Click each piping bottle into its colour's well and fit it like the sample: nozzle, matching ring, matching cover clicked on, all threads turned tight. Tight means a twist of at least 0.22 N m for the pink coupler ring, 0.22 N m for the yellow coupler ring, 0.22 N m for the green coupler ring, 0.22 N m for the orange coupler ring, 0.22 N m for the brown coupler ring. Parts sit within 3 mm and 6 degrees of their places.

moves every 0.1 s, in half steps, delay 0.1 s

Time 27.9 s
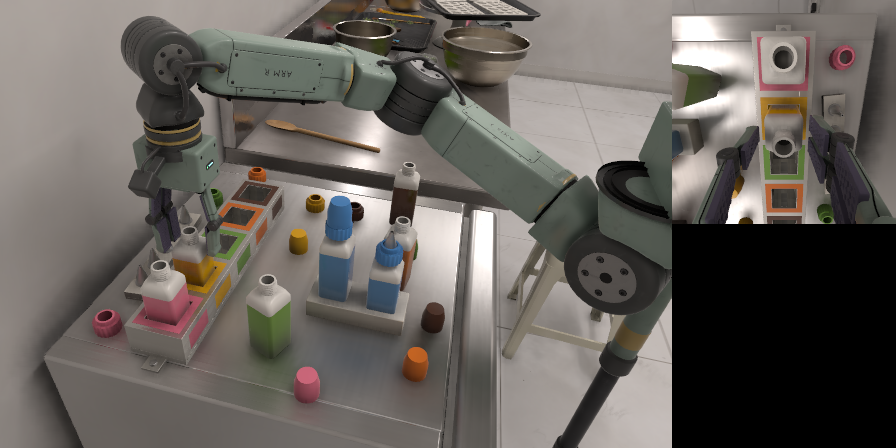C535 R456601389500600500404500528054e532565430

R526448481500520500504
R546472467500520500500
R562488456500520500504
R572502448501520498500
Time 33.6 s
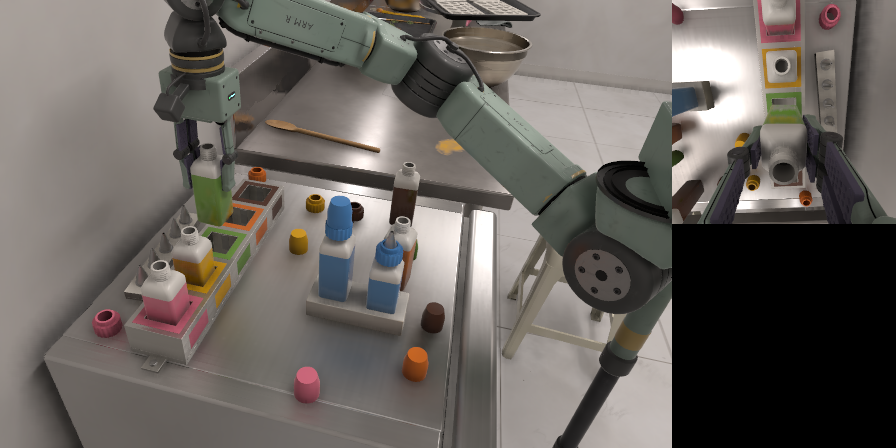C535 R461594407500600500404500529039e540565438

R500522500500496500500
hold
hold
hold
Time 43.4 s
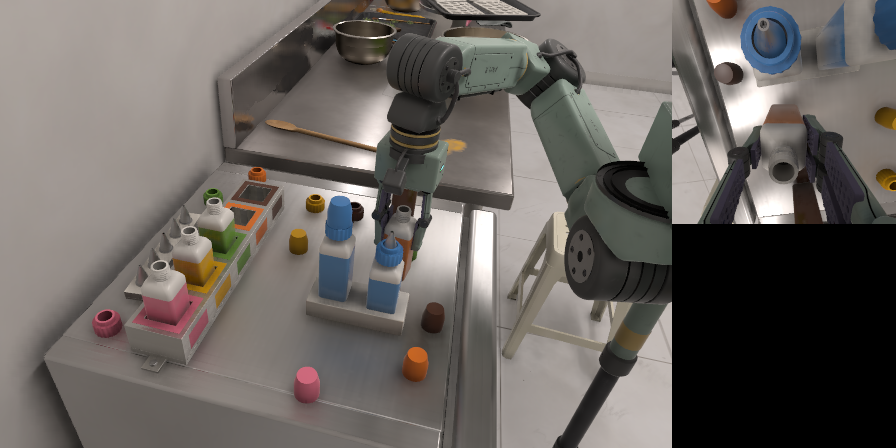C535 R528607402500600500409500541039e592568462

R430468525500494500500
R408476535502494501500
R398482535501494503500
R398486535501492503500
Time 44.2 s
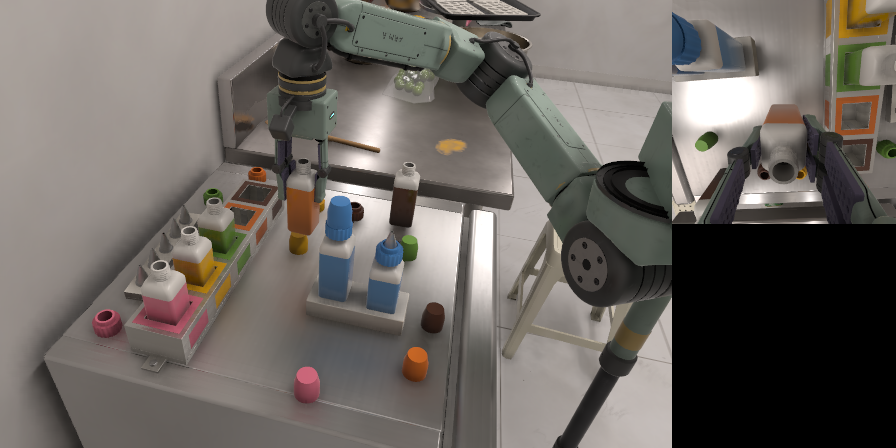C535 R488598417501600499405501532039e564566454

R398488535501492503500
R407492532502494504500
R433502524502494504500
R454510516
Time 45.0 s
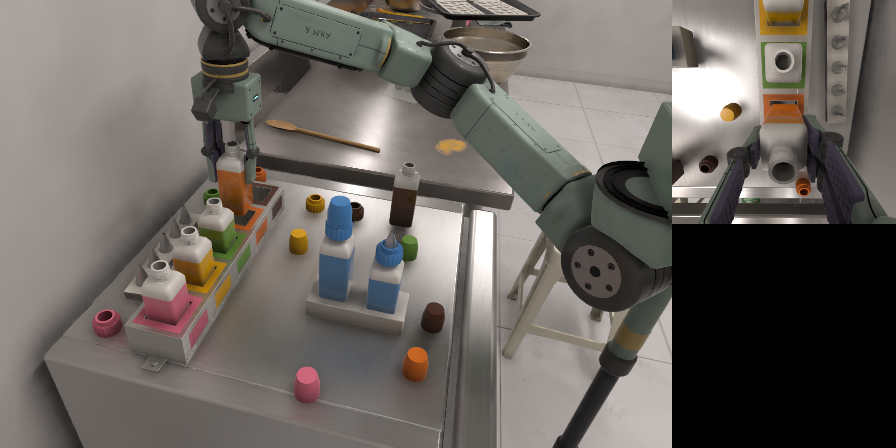C535 R466598425500600500403500526040e548567446

R500508500
R501518498
R501522498
R500522500
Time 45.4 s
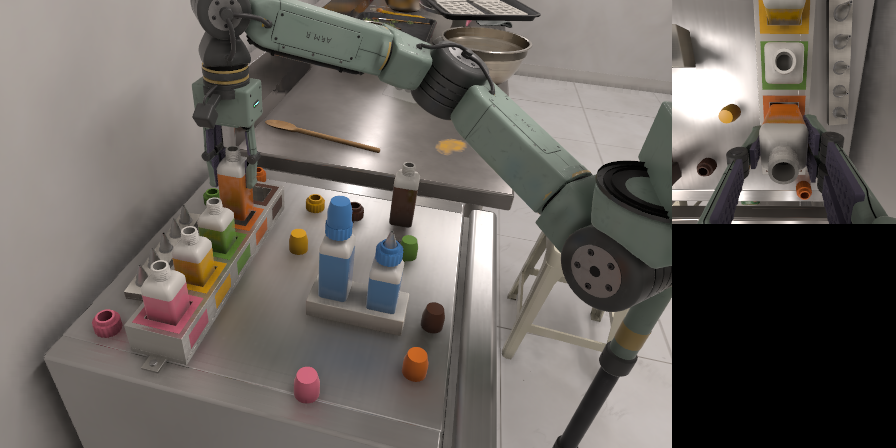C535 R466601425500600500403500526041e549568447

R500524500
R500526500
R502528501
R502528501
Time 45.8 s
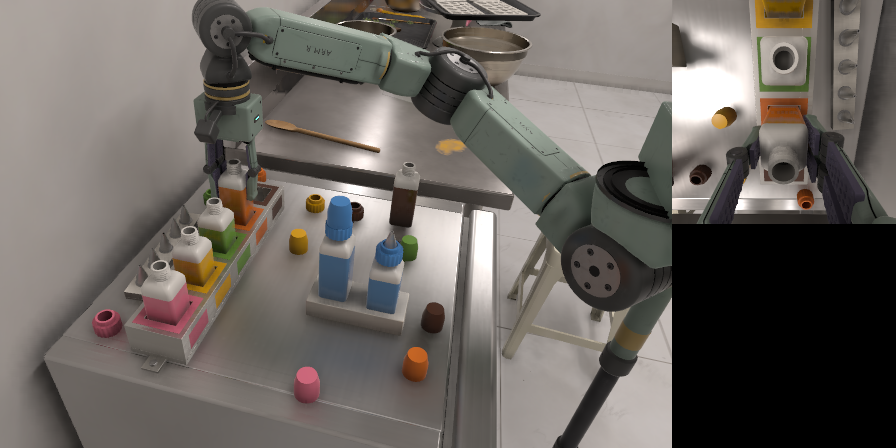C535 R466607425500600500403500526041e549571449

R500526500
R498524499
R500524500
R500524500
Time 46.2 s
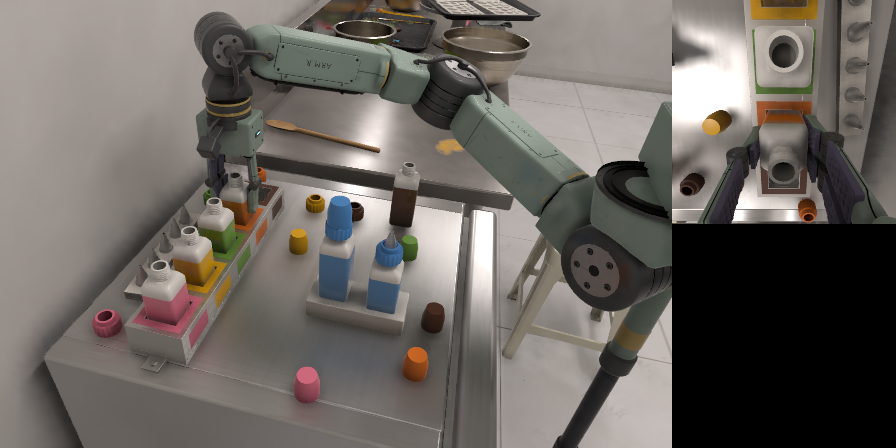C535 R466612425500600500403500526041e550574450

R500530500
R499538502
R500538500
R500536500
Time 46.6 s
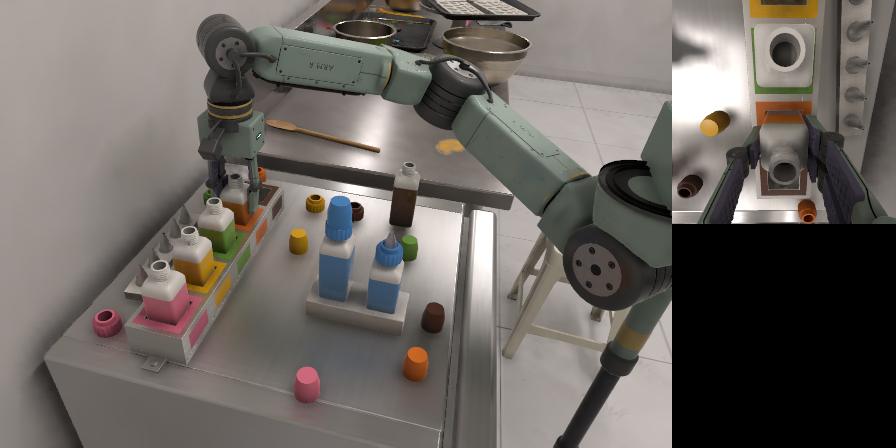C535 R466613425499600501403499526041e550574450

R500524500
R500512500
R500502500
R500496500
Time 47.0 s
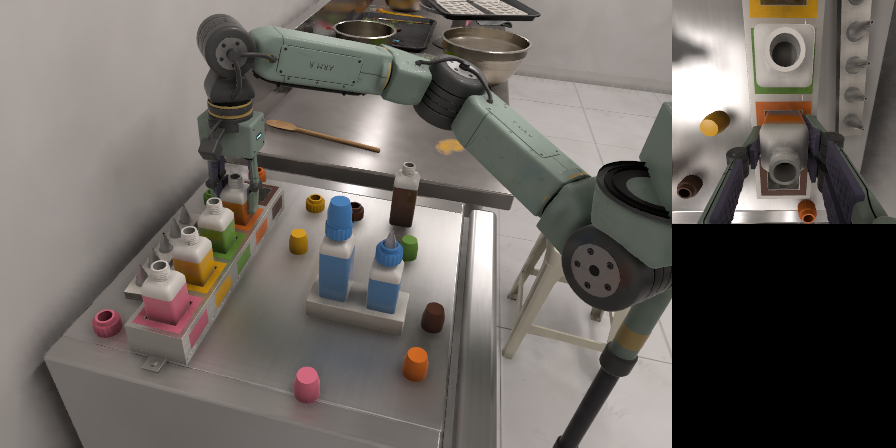C535 R466613425499600500403499526041e550574450

R500494500
hold
hold
R500498500500500500500
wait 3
R500500500500500500513
hold
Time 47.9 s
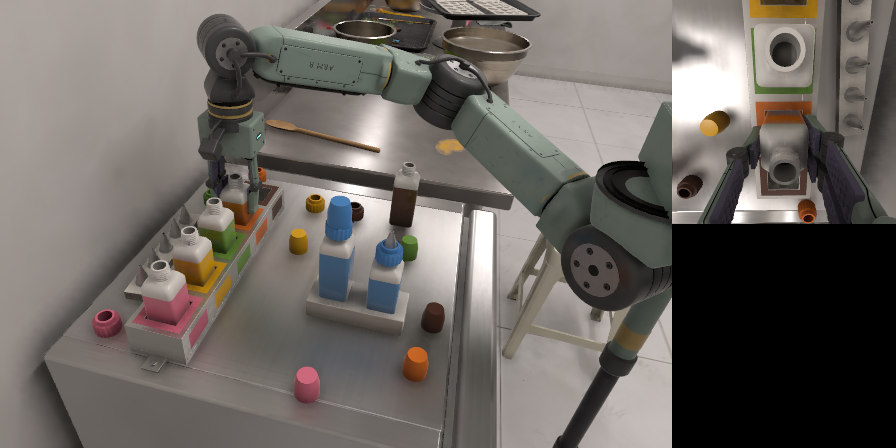C535 R466613425499600500403499526041e550574450

hold
hold
hold
hold
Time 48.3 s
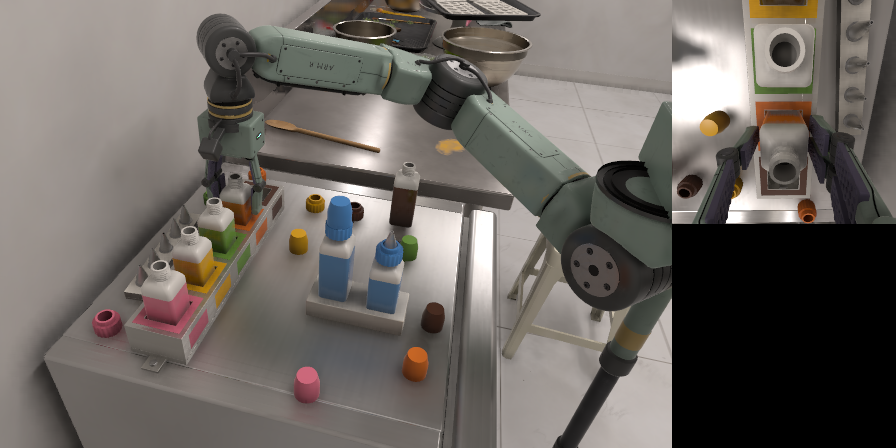C535 R466612425499600501403499526054e550574450

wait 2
R500472500499500497500
R500442500
R501422498
R503420499
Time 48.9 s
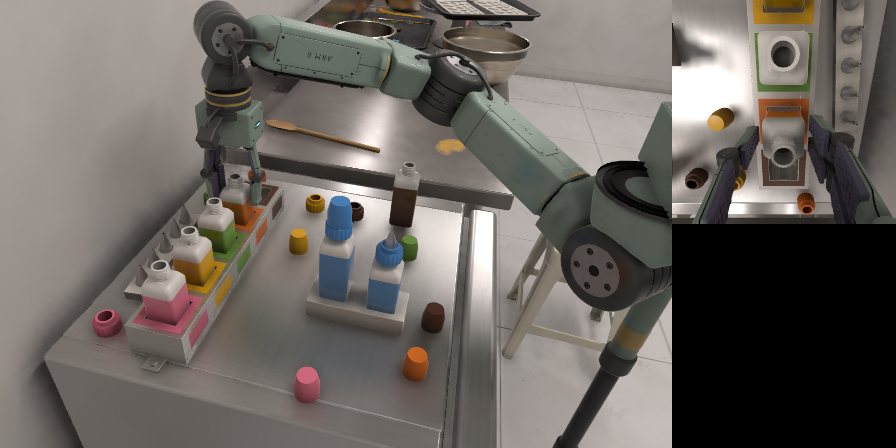C535 R466604425500600500403500526054e549568447

R517432506500498500500
R539454510500498500504
R565474517
R587486523500500500505
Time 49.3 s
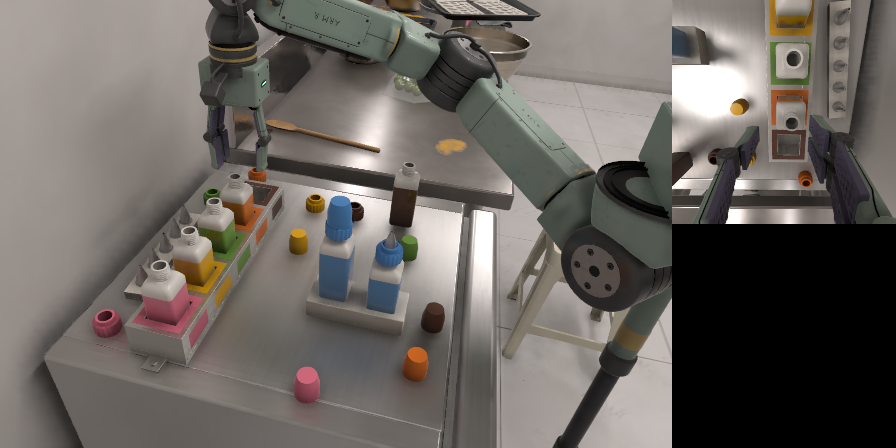C535 R472591426500600500403500525057e555563449

R598498528
R602504528498498499500e599496538
R601506527e605486528
R601506527e603494524
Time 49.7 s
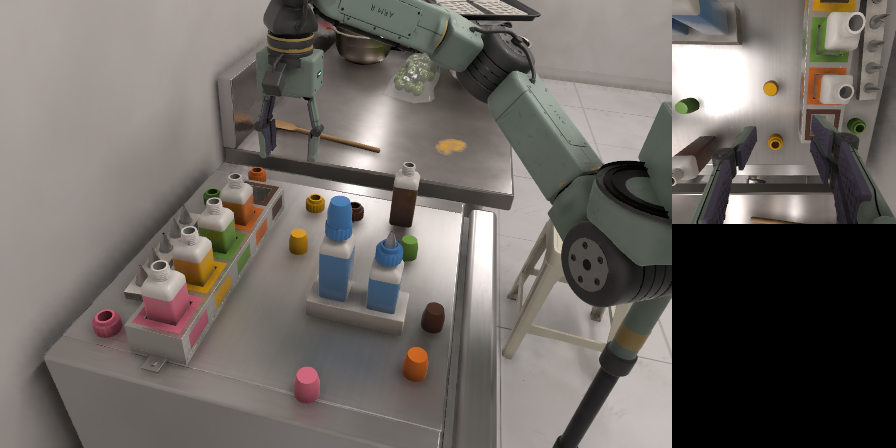C535 R493591432499600500403499524060e577562457

R599506526
R601508527
R601508527499498497500e608494501
R599508526e610492493
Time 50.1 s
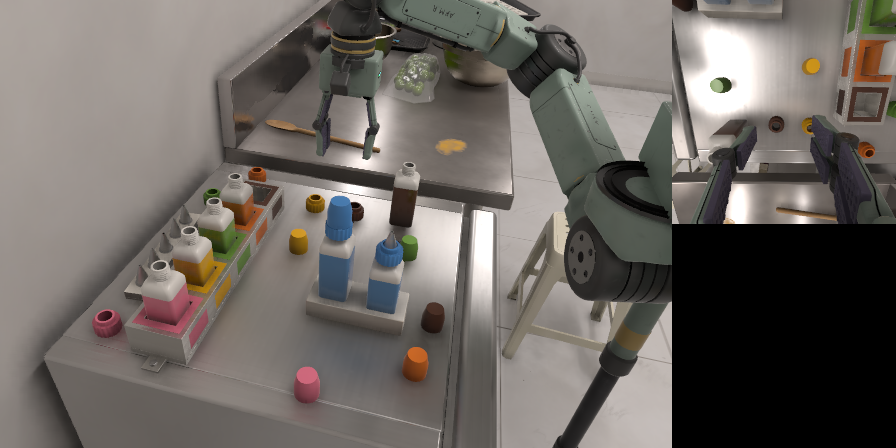C535 R515592438499600500403499524060e600563460

R593508525e595512495
R584512524e592510489
R560516516e573492482
R540518511e552494485
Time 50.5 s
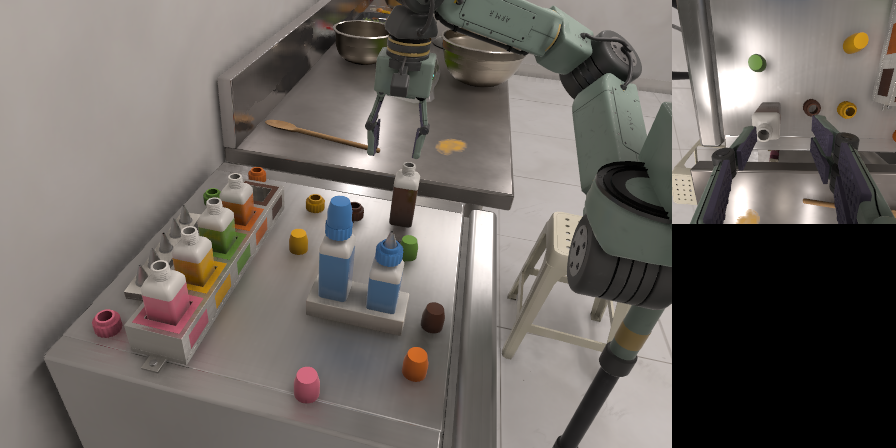C535 R534594443499600500403499524060e619564457

R518514504
hold
hold
hold
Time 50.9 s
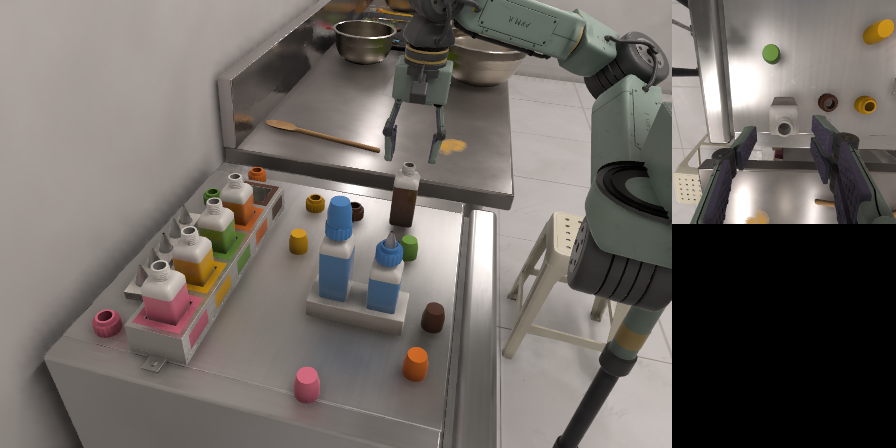C535 R537596443500600500403500523060e622564456

R500524500500498500500
R499548502
R499558502500500500500
R500558500
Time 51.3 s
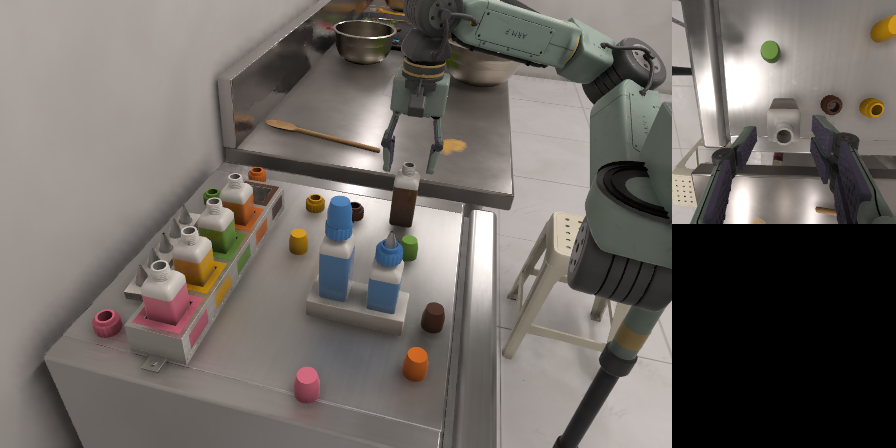C535 R537605444500600500403500523060e623568458

R500550500
R500538500
R500524500
R500512500
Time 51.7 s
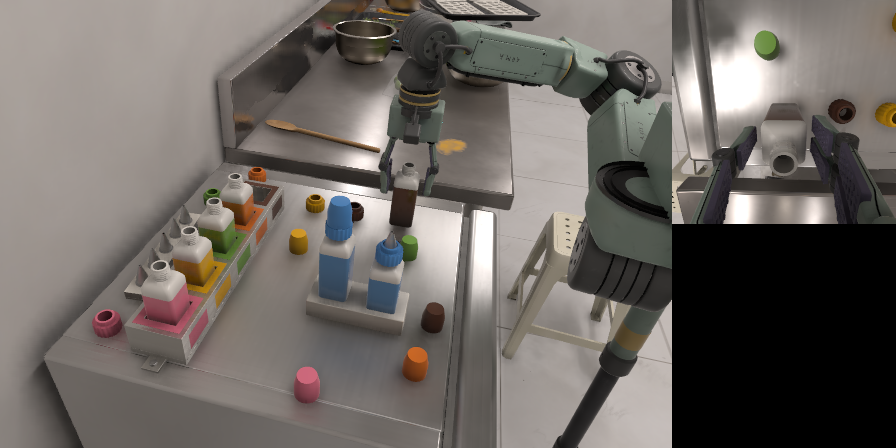C535 R537614443500600500403500523060e624573459

R500506500
hold
hold
R500500500500500500472
hold
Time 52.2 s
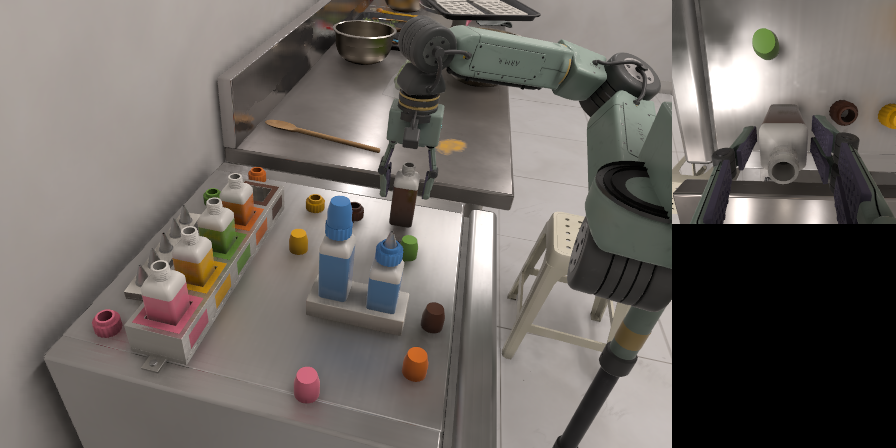C535 R537614443500600500403500523060e624573459

hold
hold
hold
hold
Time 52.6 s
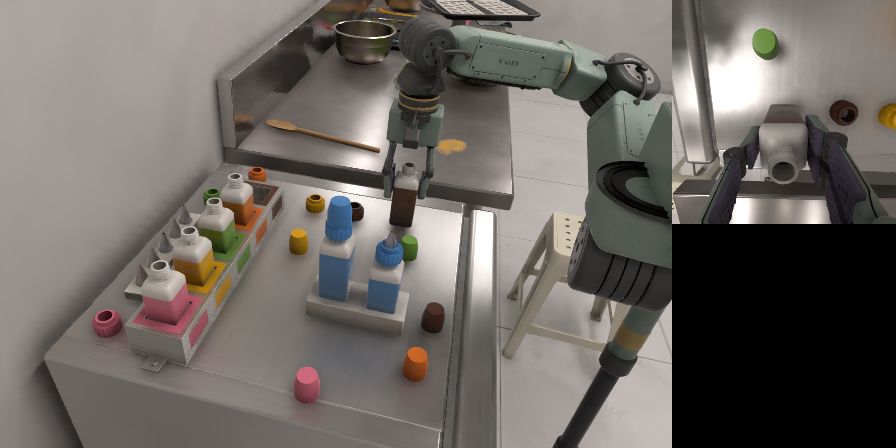C535 R537614443500600500403500523041e624573459

hold
hold
hold
hold
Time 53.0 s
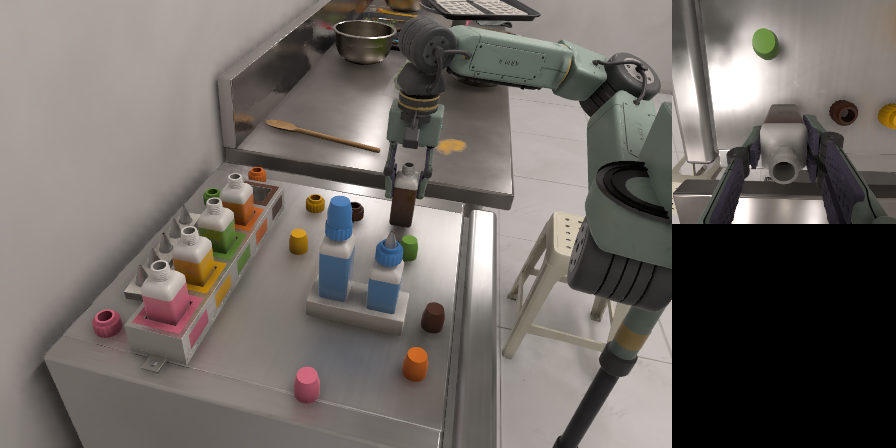C535 R537614443500600500403500523040e624573459

hold
hold
R498478499
R493456500
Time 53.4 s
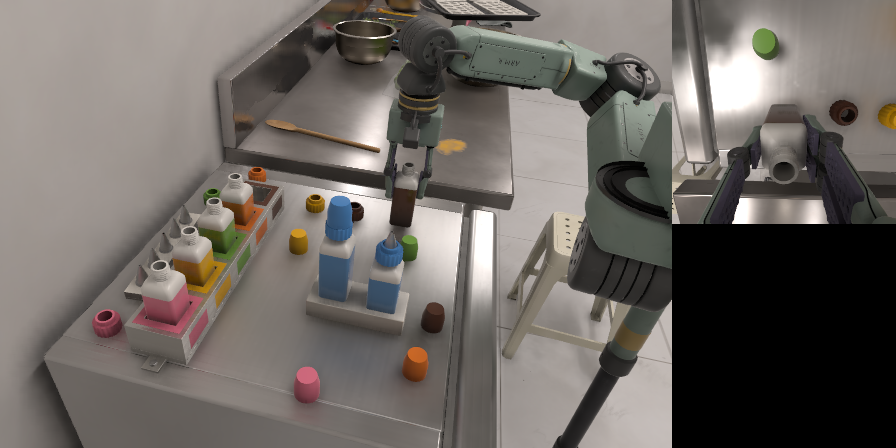C535 R537613443500600500403500523040e624572459

R469448500500502500490
R444454498
R421466498e421462503
R402474498
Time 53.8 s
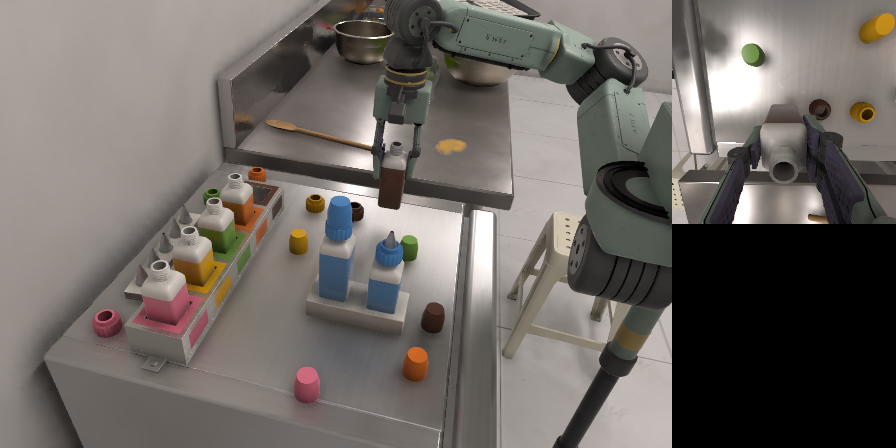C535 R526603443501600499403501524039e612565459

R397480499
R397484499
R398486498501502503500
R395486498
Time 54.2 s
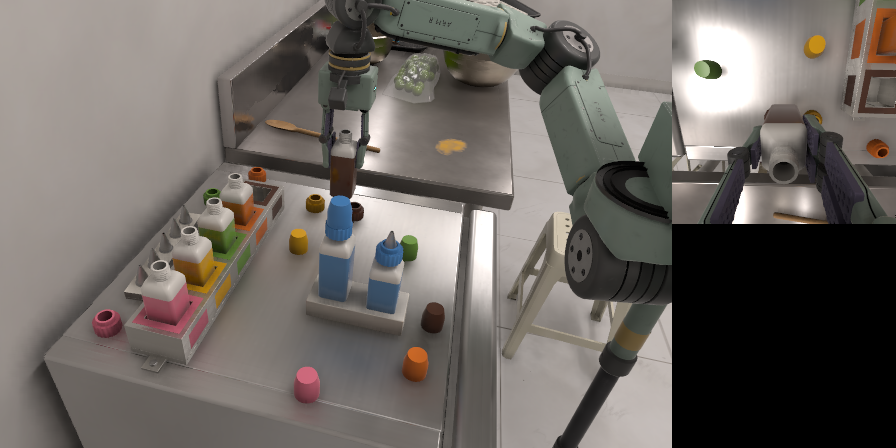C535 R504599443501600499403501524039e589561458

R395488498
R397488499502502501500
R400490499
R408494500
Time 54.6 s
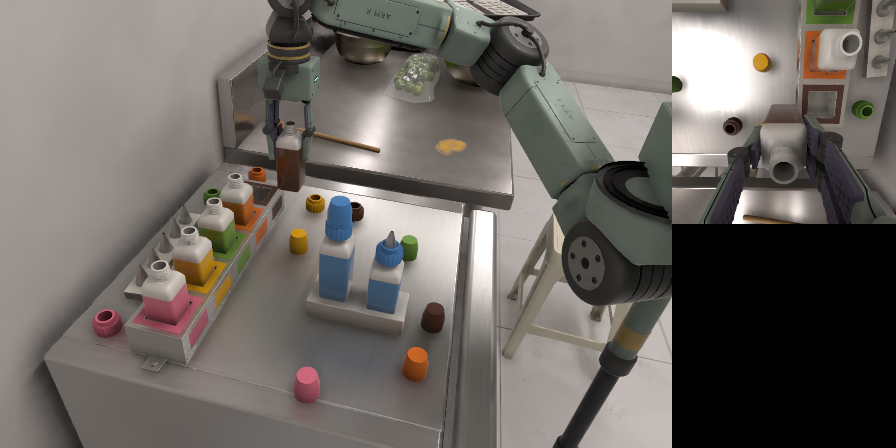C535 R481597443501600499403501526039e567560453

R430502499
R458512500
R480510502
hold
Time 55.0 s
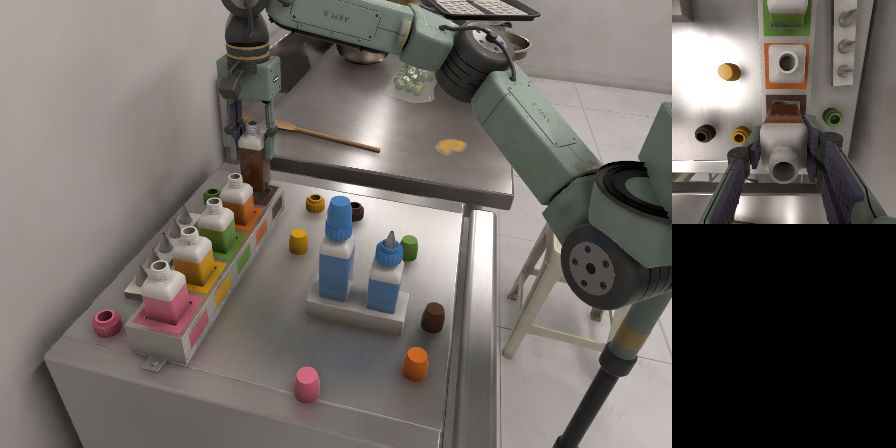C535 R471598443501600500403501526040e557561449

hold
hold
R500510500
R500518500
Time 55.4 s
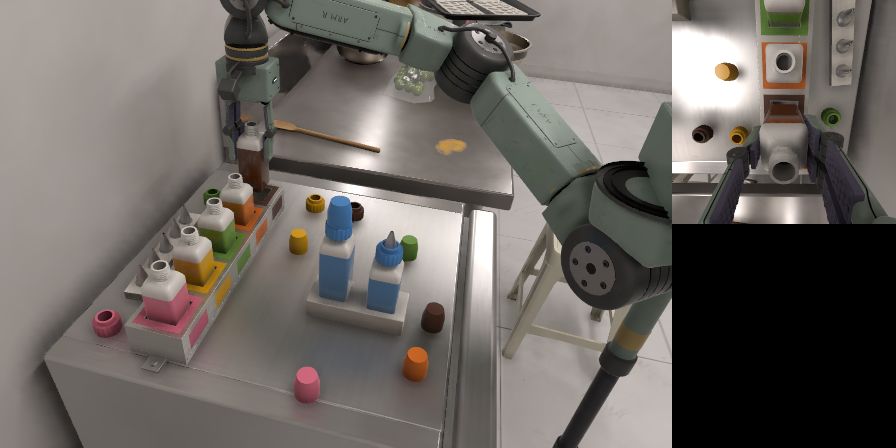C535 R471599443500600500403500526041e557562449

R502522501
R500520500
R500522500
R500526500
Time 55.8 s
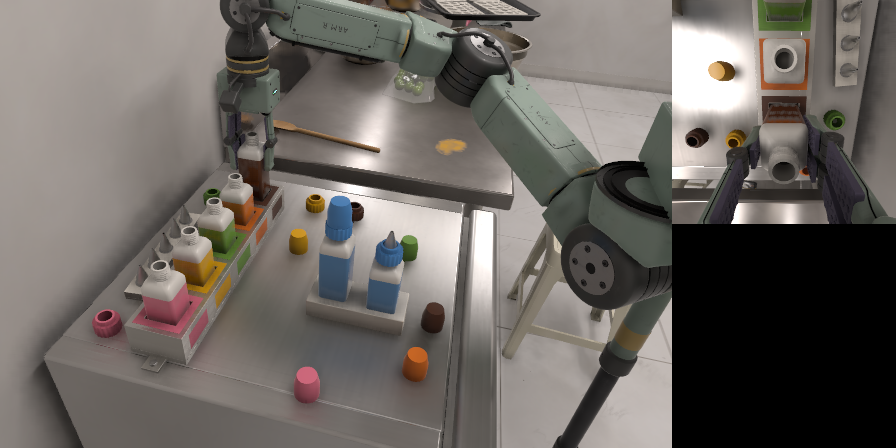C535 R471604443500600500403500526041e558564451

R500530500
R500530500
R500526500
R502522501
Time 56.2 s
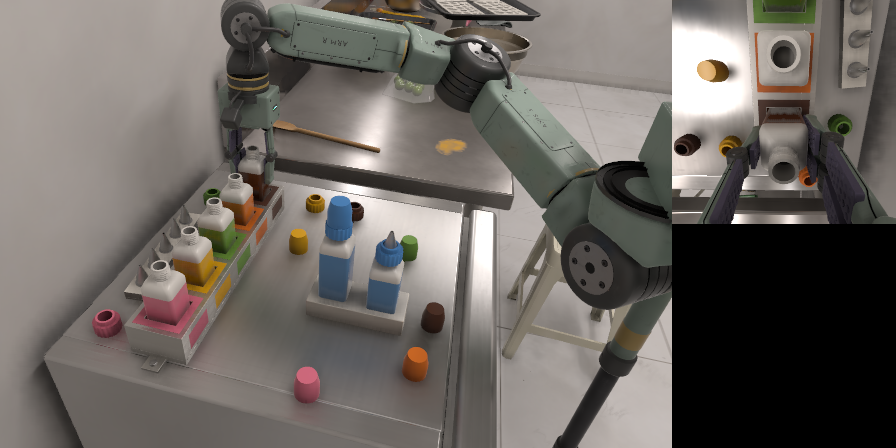C535 R471611443500600500403500526041e559567452

R501524498
R500524500
R500532500
R500538500
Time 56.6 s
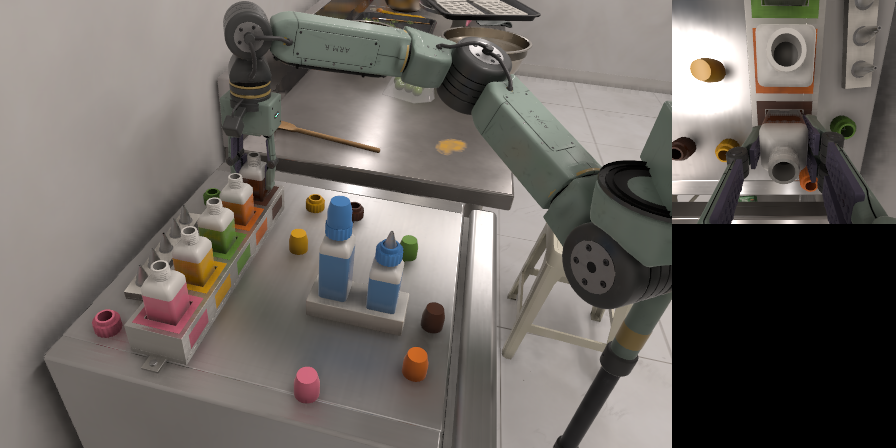C535 R471612443499600500403499526041e559568453

R500538500
R500536500
R500524500
R500512500
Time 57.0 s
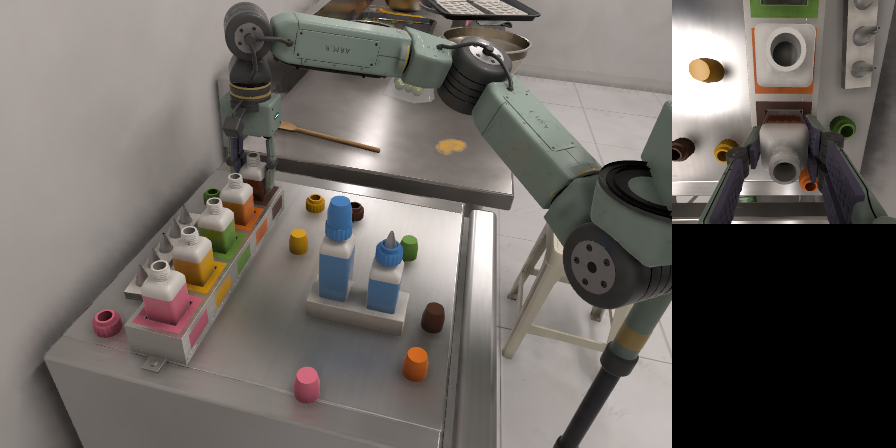C535 R471612443499600500403499526041e559568453

R500502500
R500496500
R500494500
hold
hold
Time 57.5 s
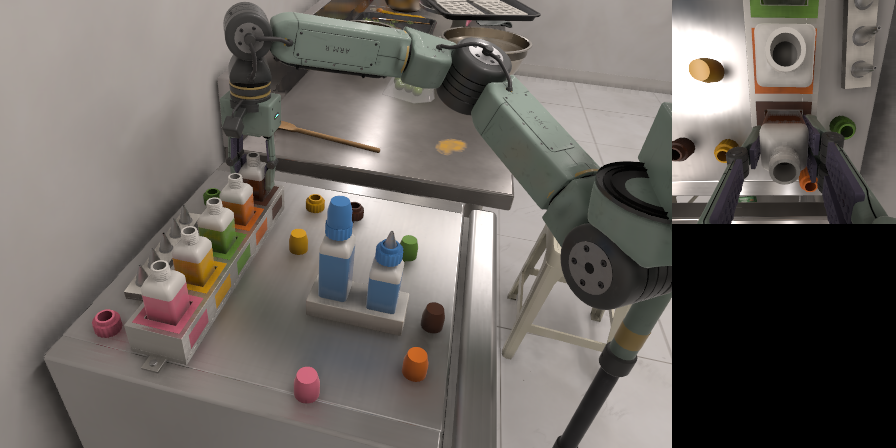C535 R471612443499600500403499526041e560568453

R500498500500500500500
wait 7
R500500500500500500513
hold
hold
hold
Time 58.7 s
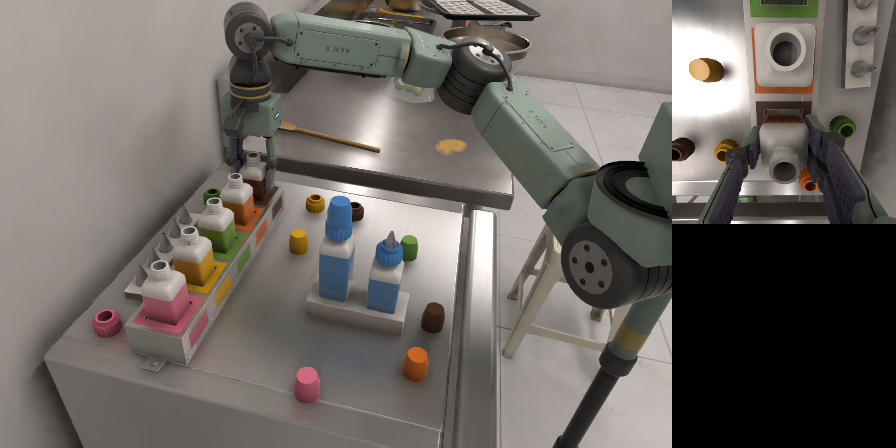C535 R471612443499600500403499526049e560568453

hold
hold
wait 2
R500470500499498497500
R500440500499494497500
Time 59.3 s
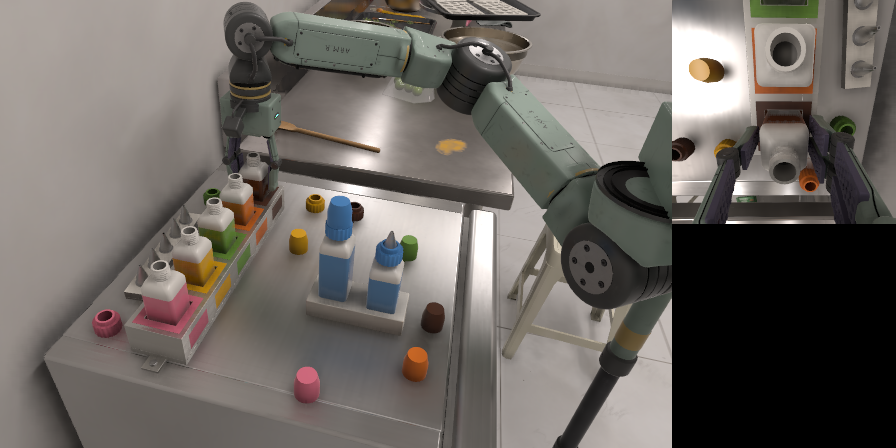C535 R471612443499600500403499525054e559567452

R499420497500492500500
R498418496500492500500
R487434480500490500500
R472460461500490500492
